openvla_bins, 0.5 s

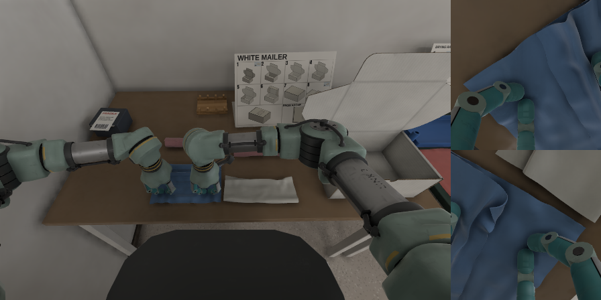R -63 135 681, 0 62 78, -1 78 -62, 51, tips 0 -79 146, 9 6 146, -10 6 146. L -210 134 682, 0 62 79, 1 -79 62, 52, tips 0 79 147, 10 -5 146, -10 -6 146. Base. Head 0 50. Camera 625, 0 -64 -77

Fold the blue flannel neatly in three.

128 128 128 128 128 128 93 128 128 128 128 128 128 128 128 128 128 128 128 128 128 128 78 128 117 130 128 128 128 128 128 128 128 128 128 128 128
